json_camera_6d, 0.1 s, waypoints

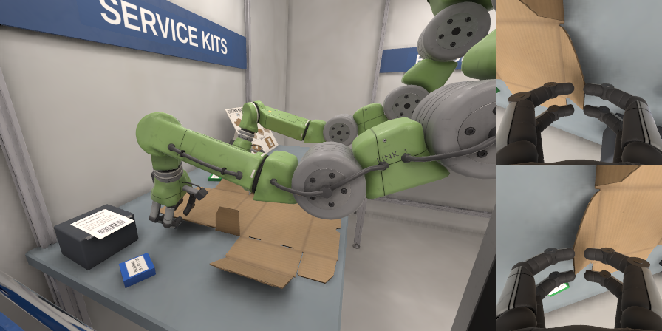R -62 43 858, -33 94 12, -37 -1 -93, 11, tips 19 -13 130, 18 14 131, -18 15 131, -18 -14 131. L -185 132 591, -9 76 64, -39 57 -72, 12, tips 18 13 130, 18 -15 131, -18 -15 131, -18 14 131. Base. Camera 1207, -2 -95 -31
{"right": {"position": [-0.062, 0.043, 0.858], "rotation": [0.870, 0.351, -0.347, -0.366, -0.013, -0.931], "gripper": 0.011, "thumb": [0.019, -0.013, 0.130], "index": [0.018, 0.014, 0.131], "middle": [-0.018, 0.015, 0.131], "ring": [-0.018, -0.014, 0.131]}, "left": {"position": [-0.185, 0.132, 0.591], "rotation": [0.916, 0.314, -0.250, -0.393, 0.567, -0.724], "gripper": 0.012, "thumb": [0.018, 0.013, 0.130], "index": [0.018, -0.015, 0.131], "middle": [-0.018, -0.015, 0.131], "ring": [-0.018, 0.014, 0.131]}, "base": [0.000, 0.000, 0.000]}

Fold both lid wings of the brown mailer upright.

{"right": {"position": [-0.068, 0.034, 0.840], "rotation": [0.872, 0.352, -0.340, -0.359, -0.012, -0.933], "gripper": 0.008, "thumb": [0.018, -0.009, 0.129], "index": [0.018, 0.015, 0.130], "middle": [-0.018, 0.015, 0.131], "ring": [-0.018, -0.014, 0.131]}, "left": {"position": [-0.180, 0.115, 0.599], "rotation": [0.925, 0.299, -0.236, -0.372, 0.576, -0.728], "gripper": 0.009, "thumb": [0.019, 0.010, 0.130], "index": [0.018, -0.015, 0.131], "middle": [-0.018, -0.015, 0.131], "ring": [-0.018, 0.015, 0.131]}, "base": [0.000, 0.000, 0.000]}
